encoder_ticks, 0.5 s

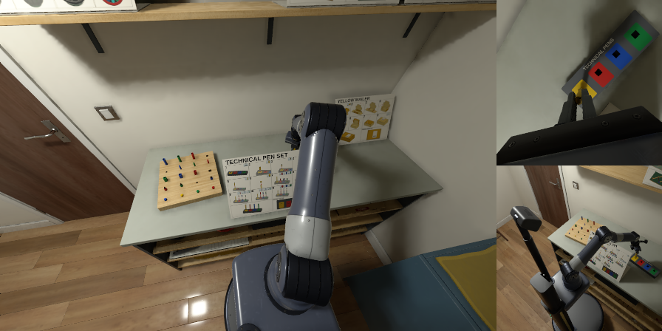R joints 20 58 61 -6 47 20, 647 -231 944, 21 -16 -96, -60 -80 0, 13. Torso joints 576. Base. Head -9 49. Camera 18 140 1598, 64 -11 -76, -16 -99 0
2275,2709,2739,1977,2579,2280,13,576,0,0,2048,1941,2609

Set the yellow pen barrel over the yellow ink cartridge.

2275,2713,2740,1976,2575,2281,28,576,0,0,2048,1941,2609
